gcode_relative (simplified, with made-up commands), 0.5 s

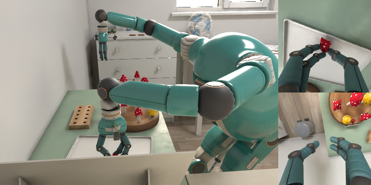R 507 -526 203, -1 0 -100, 29 96 0, 28, tips 0 -23 146, 12 22 146, -12 22 146. L 588 218 43, -1 0 -100, 100 -3 -1, 10, tips 0 16 145, 12 -19 147, -12 -3 146. Base. Camera 677 874 528, -24 -90 -37, -96 27 -1

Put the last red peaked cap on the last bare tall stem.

T1 G91 G1 X0.0 Y0.0 Z0.0 A0.0 B0.0 C0.0 S27.9
T2 G91 G1 X-22.5 Y-100.1 Z63.7 A0.3 B-0.1 C2.7 S0.0
